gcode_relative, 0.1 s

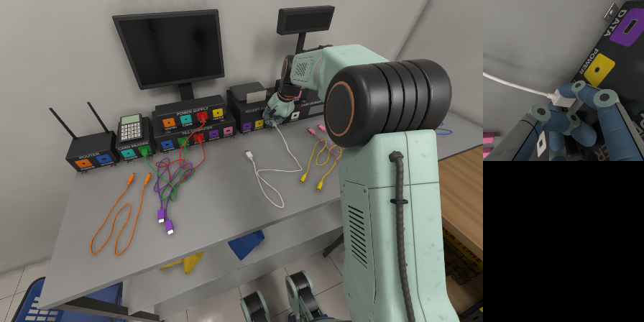R 637 -164 41, 34 -1 -94, 94 -1 34, 22, tips 0 27 102, 14 -5 143, -14 -5 143. Base. Head -21 47. Camera 88 182 491, 64 -24 -73, -35 -94 0

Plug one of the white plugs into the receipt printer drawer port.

G91 G1 X0.5 Y0.2 Z-1.2 A-0.2 B-0.1 C0.0 S20.6
M100 (thumb) 0.0 -1.3 -4.3
